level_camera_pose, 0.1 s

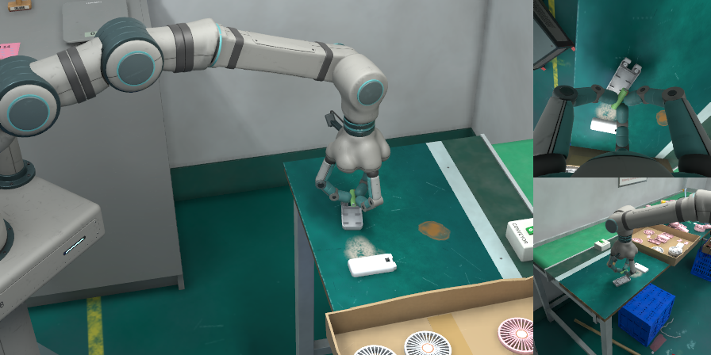R 146 1148 1388, 0 100 0, 100 0 -3, 11, tips 0 -19 160, 11 7 160, -12 8 159. Camera 1201, -2 61 79, 100 3 0
R537787597500600500600500497011t500500500i500500500m500500500

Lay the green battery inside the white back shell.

R537788597500600500600500496008t500504497i500497499m499497500
